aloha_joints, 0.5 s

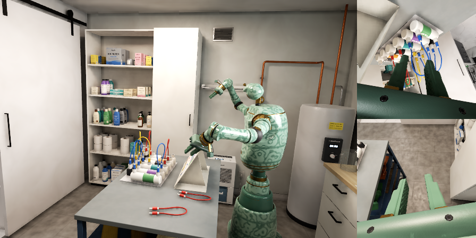R joints 105 76 -43 113 -130 121 -19, 434 -380 487, 73 13 -67, 24 -97 8, 28. L joints 78 76 -50 42 -97 101 47, 491 658 263, 62 -38 -68, 76 50 41, 28. Torso joints 350. Base. Camera 361 1809 642, 17 -97 -17, -98 -18 4
[1.360, 1.335, -0.867, 0.726, -1.695, 1.755, 0.816, 0.26, 1.830, 1.318, -0.756, 1.978, -2.265, 2.105, -0.338, 0.26, 0.350, 0.000, 0.000, 0.000]

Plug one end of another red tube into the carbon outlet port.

[1.121, 1.352, -0.846, 0.790, -1.559, 1.478, 1.263, 0.26, 1.830, 1.318, -0.757, 1.978, -2.266, 2.104, -0.338, 0.26, 0.350, 0.000, 0.000, 0.000]
